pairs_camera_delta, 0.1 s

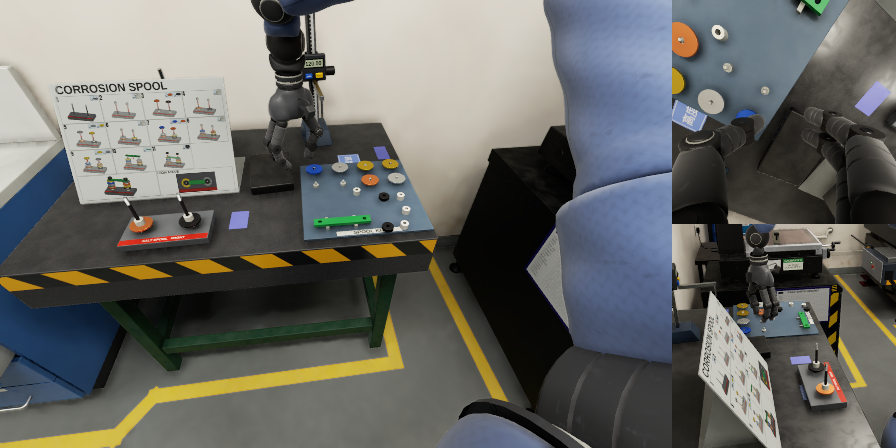R -105 -180 796, -1 73 69, -81 39 -43, 51, tips 0 -37 177, 15 36 178, -15 36 178. Base. Camera 530, 0 -72 -69

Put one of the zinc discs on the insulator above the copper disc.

position x=+45 y=-11 z=+32 rotation rx=+0.4 ry=-3.3 rz=-3.8 grip=-1 thumb thumb_x=+0 thumb_y=+0 thumb_z=+0 index index_x=+0 index_y=+0 index_z=+0 middle middle_x=+0 middle_y=+0 middle_z=+0 | base forward=+0 left=+0 turn_left=+0.0
